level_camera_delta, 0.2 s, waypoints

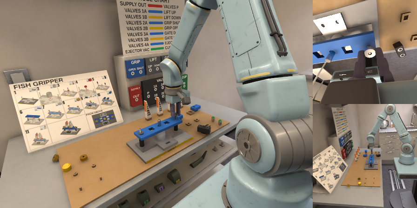R 57 296 623, 0 100 -1, 80 0 60, 20. Base. Camera 410, -2 37 93, 100 6 0

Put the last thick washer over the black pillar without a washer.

R500505500500500500496
